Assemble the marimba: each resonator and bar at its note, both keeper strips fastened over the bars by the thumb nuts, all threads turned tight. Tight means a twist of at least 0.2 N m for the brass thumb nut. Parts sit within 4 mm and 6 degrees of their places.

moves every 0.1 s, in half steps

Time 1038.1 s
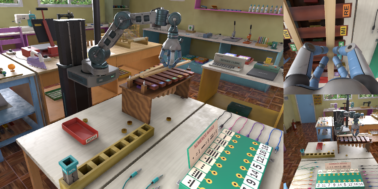C525 R549586536500600500503500400025t500477656i521500656m500521655r478500656e478527551

hold
hold
hold
hold
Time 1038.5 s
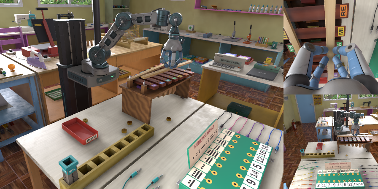C525 R550587536500600500503500400025t500477656i521500656m500521655r478500656e479528551

R501506498
R501514498
R500522500
R500526500
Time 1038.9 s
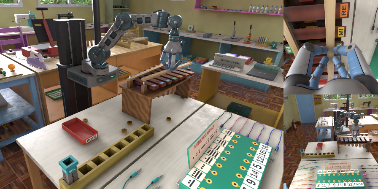C525 R550590536500600500503500400025t500477656i521500656m500521655r478500656e479528551

R500528500
R500528500
R500526500
R500524500
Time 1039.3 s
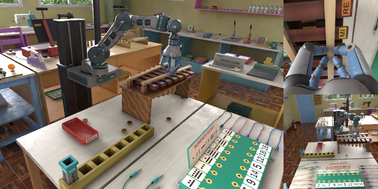C525 R550596536500600500502500400025t500477656i521500656m500521655r478500656e479529551

R500514500
hold
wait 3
Rt500521488i466500477m500469479r533500478
Rt500509495i483500490m500484491r517500490
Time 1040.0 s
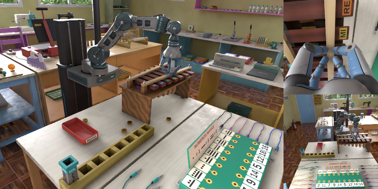C525 R550597536500600500502500400025t500477656i521500656m500521655r478500656e479529550

Rt500495500i504500499m500504500r497500499
Rt500489502i513500502m500512502r489500502
Rt500488503i515500503m500514503r487500503
Rt500492502i511500502m500511502
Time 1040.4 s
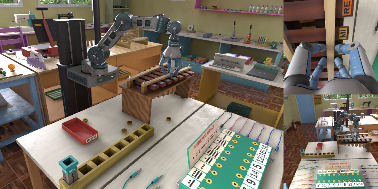C525 R550597536500600500503500400046t500467657i532500658m500532657r468500657e479529551

Rt500498501i504500501m500504501r496500501
hold
Rt500501500
Ri499500500
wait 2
R479476477500488500500t500498500i502500500m500502500r499500500
R458454455500476500500
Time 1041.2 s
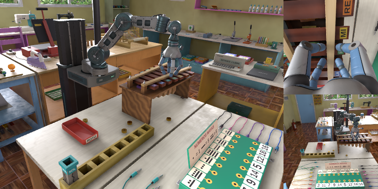C525 R549595535500600500506500400049t500466658i534500658m500534658r466500658e478528550

R443456436500466500500e453490470
R439472431502462501500
R437484430502460501500
R434488428500460500500
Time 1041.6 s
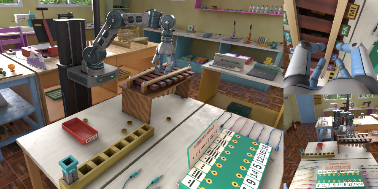C525 R536588520500600501532500405053t500464658i536500658m500536658r465500658e468526543

R436488429499460502500
R436488429499462502500
R437490430500460500500
R436492429500460500500
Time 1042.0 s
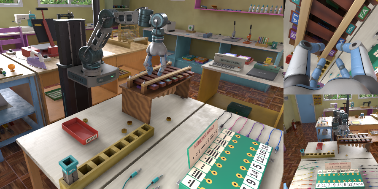C525 R523586506500600500558500418053t500464658i536500658m500536658r465500658e458524538

R436496429500460500500
R437500430499460502500
R436500429499460502500
R437502430500460500500
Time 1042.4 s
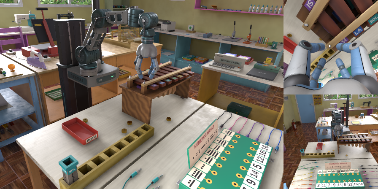C525 R509585490500600500579500439053t500464658i536500658m500536658r465500658e451525532

R439518431500462500500
R440538434500464500500
R447564441500468500500
R455588451500472500500
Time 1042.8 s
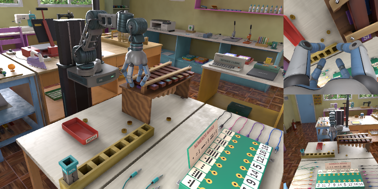C525 R497593477500600501592500461053t500464658i536500658m500536658r465500658e444527526

R466602460499478502500e485528474
R472606469499482502500
R475610475498486499500
R480612478498488499500
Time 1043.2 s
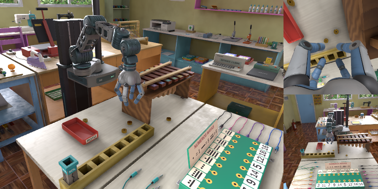C525 R491616469500600501597500475053t500464658i536500658m500536658r465500658e443533520

R483612482498488499500
R485610483500490500500
R485598483500492500500
R488580485498492499500
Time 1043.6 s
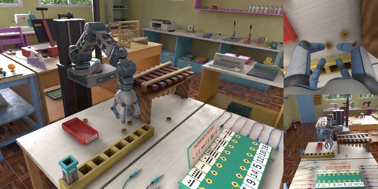C525 R487638465500600501598501483053t500464658i536500658m500536658r465500658e445541513

R493546493
hold
hold
hold
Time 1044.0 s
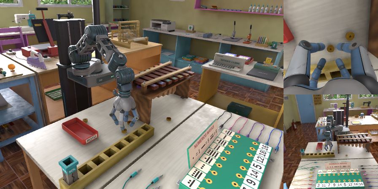C525 R486644464500600500599500485053t500464658i536500658m500536658r465500658e445543512

hold
hold
R500508500500488500500
R501516498500478500500
R501520498500478500500e498518496
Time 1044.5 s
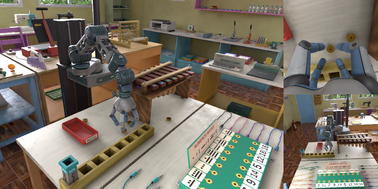C525 R486646464500600500600500492053t500464658i536500658m500536658r465500658e446544511

R500520500500482500500
R497524501500488500500
R500532500500494500500
R500532500
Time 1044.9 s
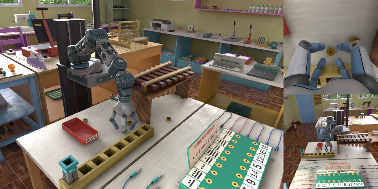C525 R486651464500600500600500502053t500464658i536500658m500536658r465500658e446548510

R500526500
R500514500
hold
hold
Rt500506500i494500500m500494500r506500500
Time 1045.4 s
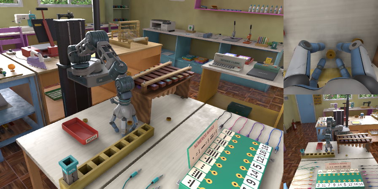C525 R486655464500600500600500502053t500464658i536500658m500536658r465500658e447549509

hold
Rt500506500i494500500m500494500r506500500
Rt500506500i494500500m500494500r506500500
Rt500506500i494500500m500494500r506500500
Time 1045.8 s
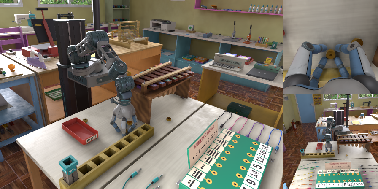C525 R486655464500600500600500502038t500472658i529500658m500529658r471500658e447549509

Rt500506500i494500500m500494500r506500500
Rt500506500i494500500m500494500r506500500
Rt500506500i494500500m500494500r506500500
Rt500506500i494500500m500494500r506500500
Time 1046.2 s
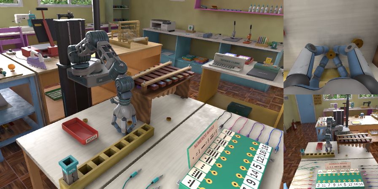C525 R486655464500600500600500502025t500479658i523500658m500523658r478500658e447549509

Rt500502499i498500499m500498499r502500499
Rt500507496i489500495m500489495r510500495
Rt500513492i480500489m500480489r519500489
Rt500517491i475500486m500474486r525500486
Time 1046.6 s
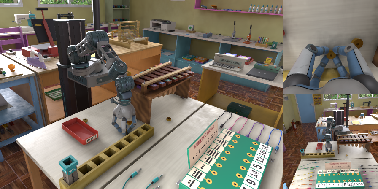C525 R486655464500600500600500502021t500481657i521500658m500521658r480500657e447549509

Rm500475486
hold
Rt500515492
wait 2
R501472503500498500500
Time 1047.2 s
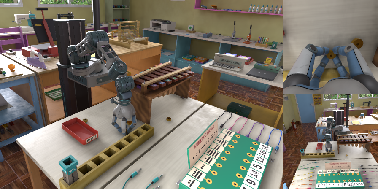C525 R486655464500600500600500502021t500481657i520500657m500521657r481500657e447549509

R504442505
R510414514500496500500
R518402521500492500500
R522396525500490500500
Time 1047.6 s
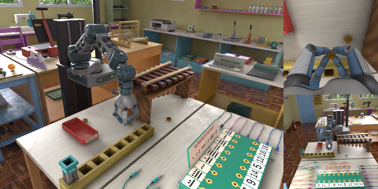C525 R488639467500600500600500505021t500481657i520500657m500521657r481500657e444541514

R522396528502490501500
R522396528502490501500
R525398528500490500500
R524398529500490500500e495476527
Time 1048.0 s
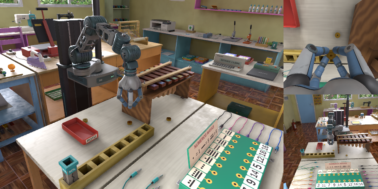C525 R493617473501600500599500512021t500481657i520500657m500521657r481500657e443532521

R524398529502490501500
R525398532502488501500
R530404535502486501500
R543426553500482500500
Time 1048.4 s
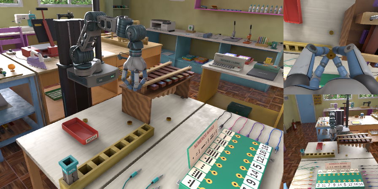C525 R498596480500600500598500521021t500481657i520500657m500521657r481500657e444527527

R554450564500478500500
R555472567499476502500
R547486557501480503500
R526494533502488501500
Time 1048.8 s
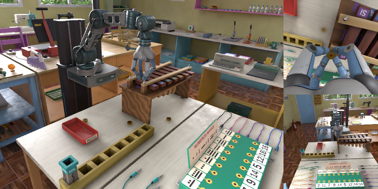C525 R509588493500600500593501536021t500481657i520500657m500521657r481500657e449525533

R510498511
hold
hold
R498508499
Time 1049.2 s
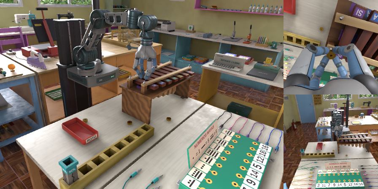C525 R510588494500600500593500538021t500481657i520500657m500521657r481500657e450525533

R498514499
R498520499
R500520500
R500512500
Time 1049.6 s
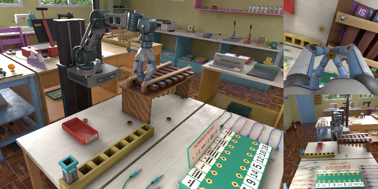C525 R510592494500600500593500538021t500481657i520500657m500521657r481500657e449526533

hold
R500500500t500514493i476501486m500475485r523501487
hold
hold
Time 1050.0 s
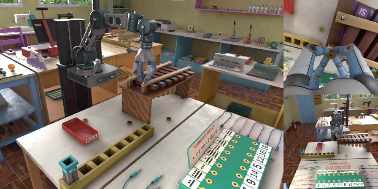C525 R510592494500600500593500538020t500481657i520500657m500521657r481500657e449526533

R500504500i477501487m500476486r523501487
R500508500t500513494i477501488m500476487r522501488
R500510500
R500508500500506500500i478501488m500477487r521501488
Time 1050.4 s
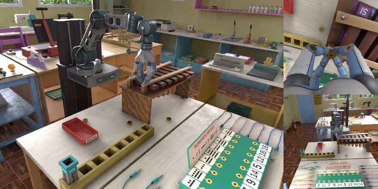C525 R510594494500600500593500538021t500481657i520500657m500521657r481500657e449526532

R498504499500542500500i478501488r521501488
R498502499500582500500i478501488r521501488
R500500500500604500500i478501488r521501489e497500501
R500500500500608500500i478501488m500478488r521501489
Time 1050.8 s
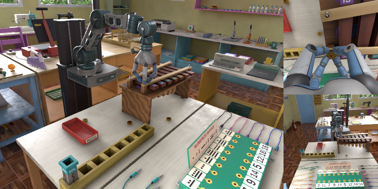C525 R510595494500600500599500490021t500481657i520500657m500520657r481500657e449526533

R498498499498608499500
R500498500500608500500
R499498497500608500500
R499498497500608500500
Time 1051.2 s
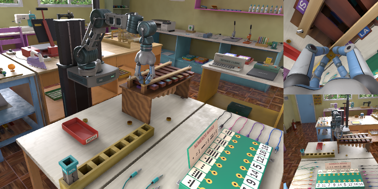C525 R510595494500600500563500423021t500481657i520500657m500520657r481500657e450524533

R499498497500608500500
R499498497500608500500e498500499
R499498497500610500500
R499496497498610499500
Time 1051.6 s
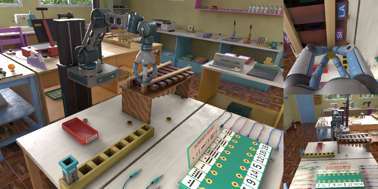C525 R510595494500600500490500401021t500481657i520500657m500520657r481500657e450524534

R499496497498608499500
R498498496500608500500
R498496496500608500500
R498496496500608500500
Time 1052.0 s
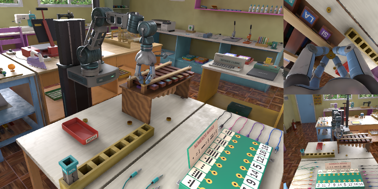C525 R510595494500600500423500437021t500481657i520500657m500520657r480500657e451522535

R497496498498608499500
R497496498498608499500e498498503
R497496498500610500500
R497496498500602500500
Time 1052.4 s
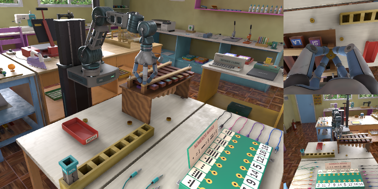C525 R510595494500600500400500510021t500481657i520500657m500520657r480500657e451522536

R497496498500566500500
hold
hold
hold
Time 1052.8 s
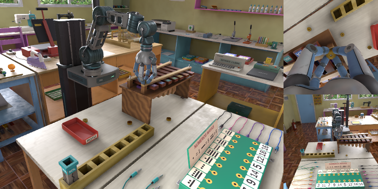C525 R510595494500600500408500538021t500481657i520500657m500520657r480500657e452521536

R497498498500494500500t500507497i489500495m500489495r511500495
R497498498500484500500t500499500i499500500m500499500r499500500
R497498498500446500500t500498500i502500500m500502500r498500500
R497498498500408500500t500496500i504500500m500504500r496500500
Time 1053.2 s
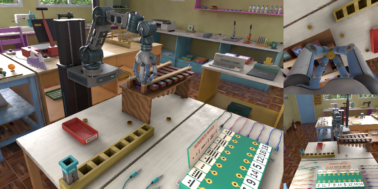C525 R510595494500600500403500522025t500478658i522500658m500522658r478500658e452521536

R498500499500388500500t500494499i506500499m500506499r495500499
R500500500500384500500i505500500r495500499
R500500500500384500500t500496500m500502500r497500499
R499500502500384500500t500499500r499500500
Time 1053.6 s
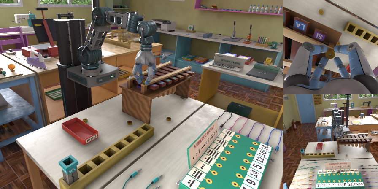C525 R510595494500600500417500444036t500472657i527500657m500527657r472500657e451522535

R499500502500384500500e493508493
R500500500500384500500t500501500
R500500500500386500500
R501500498500386500500
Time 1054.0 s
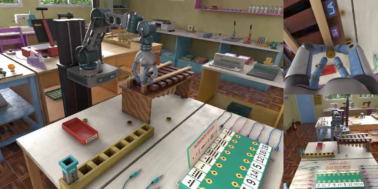C525 R510595494500600500486500401035t500473657i527500657m500527657r472500657e450524534

R500500500500386500500
R500500500500386500500
R500498500500386500500
R500498500500384500500e495510492
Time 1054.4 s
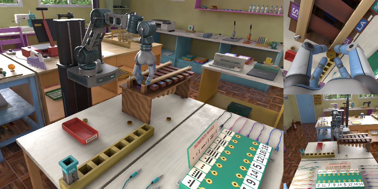C525 R510595494500600500564500423035t500473657i527500657m500527657r472500657e450524533

R500500500500384500500
R498502499500386500500
R502500501500386500500
R502500501500386500500
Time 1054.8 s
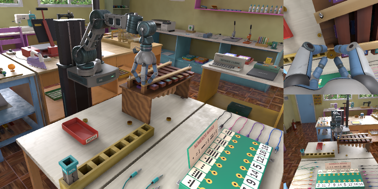C525 R510595494500600500600500496035t500473657i527500657m500527657r472500657e449526532

R500500500500386500500
R498500499500386500500
R500500500500384500500
R500498500500384500500
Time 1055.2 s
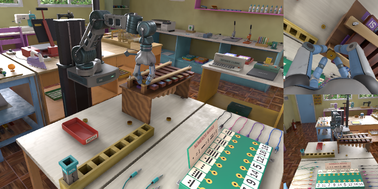C525 R510595494500600500570500571035t500473657i527500657m500527657r472500657e449526532

R502500501498386499500e497510498
R499500502498386499500
R497500501500386500500
R500498500500386500500
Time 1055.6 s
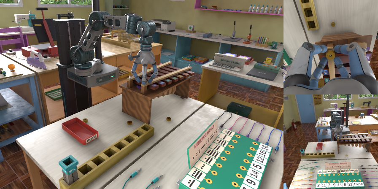C525 R510595494500600500494500600035t500473657i527500657m500527657r472500657e448528532

R503500499500384500500
R500500500500392500500
R500500500500432500500
R500500500500474500500
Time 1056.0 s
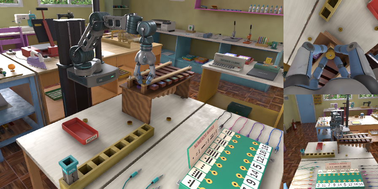C525 R510595494500600500431500572035t500473657i527500657m500527657r472500657e448528531

hold
hold
R500500500498506499500t500504500i495500500m500495500r505500500
R500500500500518500500
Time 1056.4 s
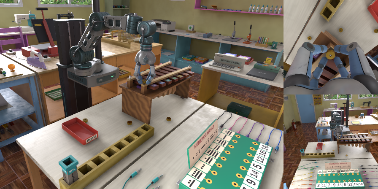C525 R510595494500600500430500572033t500474657i526500658m500526657r473500657e448528531

R500500500500554500500t500504500i495500500m500495500r505500500
R500500500500590500500t500504500i495500500m500495500r505500500
R500500500500610500500t500504500i495500500m500495500r500500499e499498502
R500500500500614500500t500502500i495500500m500500499r499500500
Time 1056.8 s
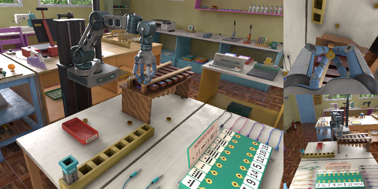C525 R510595494500600500479500598024t500478658i521500658m500522658r477500658e448527532

R500500500500616500500t500503498i495500497m500494497r507500497
R500500500500616500500t500508496i488500493m500485493r516500493
R501500498500616500500t500512494i481500489m500478489r523500489e503500499
R501498498500614500500t500512494i480500489m500477488
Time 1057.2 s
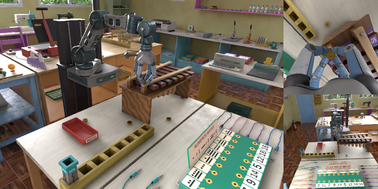C525 R510595494500600500559500581022t500480657i519500657m500521657r479500657e449527532

R499498497500614500500i480500489
R499498497500616500500
R499498497500616500500
R499498497500614500500
